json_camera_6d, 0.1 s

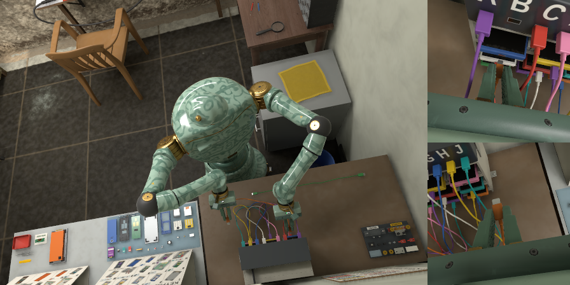R 59 328 1350, 22 87 45, -97 19 12, 14. L 336 377 1355, 23 87 44, -97 19 12, 11. Base. Camera 1577, -18 -37 -91
{"right": {"position": [0.059, 0.328, 1.350], "rotation": [-0.015, 0.461, -0.887, -0.974, 0.193, 0.117], "gripper": 0.014}, "left": {"position": [0.336, 0.377, 1.355], "rotation": [-0.018, 0.456, -0.890, -0.974, 0.193, 0.119], "gripper": 0.011}, "base": [0.000, 0.000, 0.000]}

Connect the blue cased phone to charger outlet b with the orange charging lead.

{"right": {"position": [0.059, 0.328, 1.350], "rotation": [-0.015, 0.461, -0.887, -0.974, 0.193, 0.117], "gripper": 0.000}, "left": {"position": [0.337, 0.384, 1.351], "rotation": [-0.019, 0.455, -0.890, -0.974, 0.194, 0.120], "gripper": 0.000}, "base": [0.000, 0.000, 0.000]}
